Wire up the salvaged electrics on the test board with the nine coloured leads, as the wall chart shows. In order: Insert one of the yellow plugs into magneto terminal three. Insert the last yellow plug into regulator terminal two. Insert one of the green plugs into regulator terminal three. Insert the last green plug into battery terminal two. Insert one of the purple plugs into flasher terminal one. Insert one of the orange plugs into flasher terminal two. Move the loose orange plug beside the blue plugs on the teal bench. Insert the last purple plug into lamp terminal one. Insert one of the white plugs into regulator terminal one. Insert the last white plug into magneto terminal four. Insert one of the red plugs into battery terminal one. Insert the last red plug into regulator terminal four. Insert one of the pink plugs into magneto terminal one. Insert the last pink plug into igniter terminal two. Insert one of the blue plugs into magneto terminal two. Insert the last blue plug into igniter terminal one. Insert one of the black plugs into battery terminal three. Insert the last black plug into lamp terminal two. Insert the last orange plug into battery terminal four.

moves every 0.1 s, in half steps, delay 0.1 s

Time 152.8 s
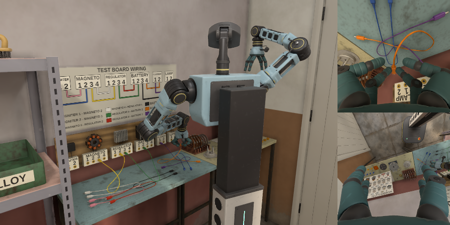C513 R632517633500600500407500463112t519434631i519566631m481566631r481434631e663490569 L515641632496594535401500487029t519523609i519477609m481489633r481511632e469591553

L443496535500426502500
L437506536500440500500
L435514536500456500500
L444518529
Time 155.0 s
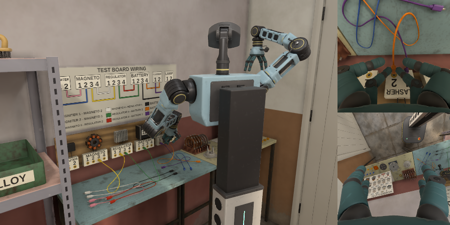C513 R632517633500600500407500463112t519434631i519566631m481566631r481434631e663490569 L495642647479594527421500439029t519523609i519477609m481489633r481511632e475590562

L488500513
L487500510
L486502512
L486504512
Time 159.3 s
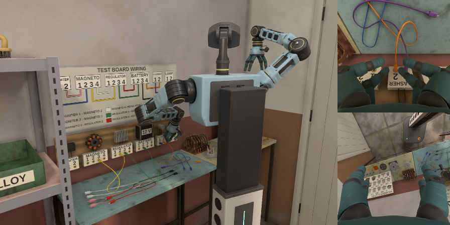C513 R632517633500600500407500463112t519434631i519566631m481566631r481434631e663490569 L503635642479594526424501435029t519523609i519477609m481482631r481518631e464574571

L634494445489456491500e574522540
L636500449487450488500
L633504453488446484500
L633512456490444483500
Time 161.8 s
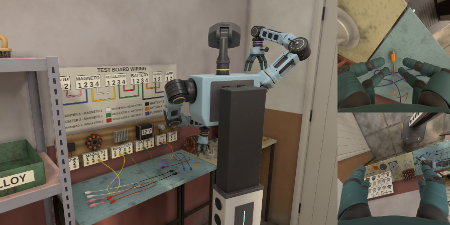C513 R632517633500600500407500463112t519434631i519566631m481566631r481434631e663490569 L549657633488599503480500402029t519523609i519477609m481482631r481518631e501579583

L500520500500494498500
L502530502500492500500
L504540502500490500500
L504544502500490500500
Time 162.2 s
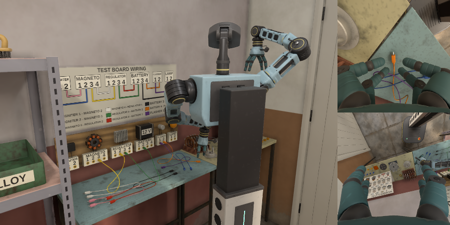C513 R632517633500600500407500463112t519434631i519566631m481566631r481434631e663490569 L550661634489599502483500401029t519523609i519477609m481482631r481518631e504578584

L504542502
L502536500
L500528500502498500500
L500518498
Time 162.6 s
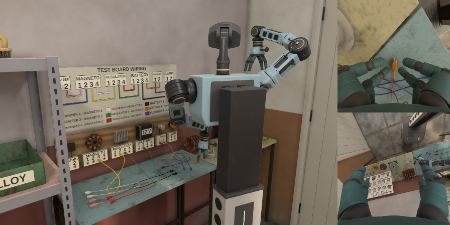C513 R632517633500600500407500463112t519434631i519566631m481566631r481434631e663490569 L550667634489599501487500401029t519523609i519477609m481482631r481518631e508580583

L500510498e512496502
Le507492505
hold
L498500498
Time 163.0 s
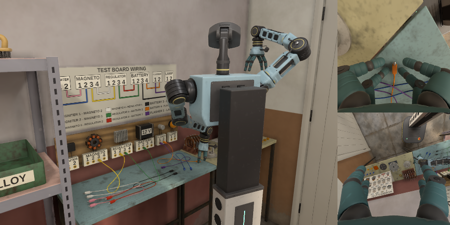C513 R632517633500600500407500463112t519434631i519566631m481566631r481434631e663490569 L551669634488599502487501401029t519523609i519477609m481482631r481518631e511579583

hold
hold
hold
Lm500510500r500490500
hold
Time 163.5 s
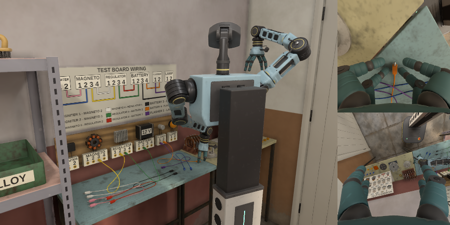C513 R632517633500600500407500463112t519434631i519566631m481566631r481434631e663490569 L550669634488599502487501401029t519523609i519477609m481484632r481516631e511579583

hold
Lm500506499r500494499
Lm500510497r500490497
Lm500513495r500487495
Lm500516493r500484493
Lm500518492r500482492
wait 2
L497486492
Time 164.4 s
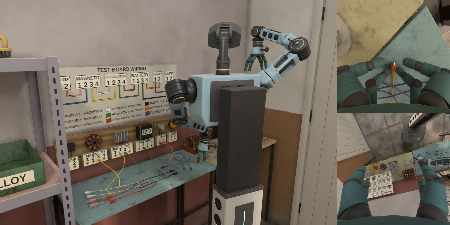C513 R632517633500600500407500463112t519434631i519566631m481566631r481434631e663490569 L550669634488599502487501401029t519523609i519477609m481489632r481511632e511579583

L496472485500502500500
L490452468500512500500
L480440449500526500500
L469440425500544500500
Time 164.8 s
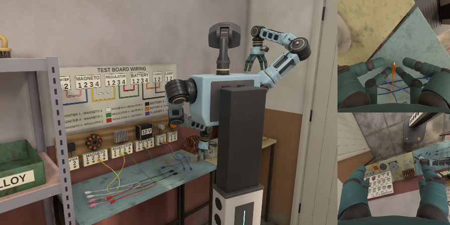C513 R632517633500600500407500463112t519434631i519566631m481566631r481434631e663490569 L550664631489599503482501402029t519523609i519477609m481489632r481511632e502578584

L461448408500558500500e384478495
L456462400498568500500e392474490
L454472399498574500500
L452482401498576502500
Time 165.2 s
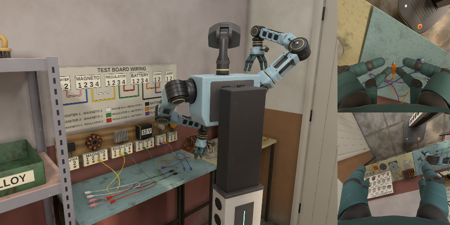C513 R632517633500600500407500463112t519434631i519566631m481566631r481434631e663490569 L544657619490599507455502411029t519523609i519477609m481489632r481511632e488576583

L452490405498578502500
L450498405498578502500
L447506407498576502500
L445520406498574502500
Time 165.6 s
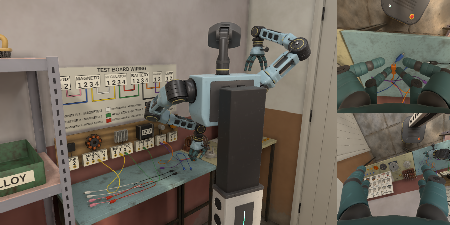C513 R632517633500600500407500463112t519434631i519566631m481566631r481434631e663490569 L537656604493599511423501437029t519523609i519477609m481489632r481511632e474572580

L445534410498570502500e449482473
L453552427498558500500e467492478
L462564449498544500500
L476560471498526500500
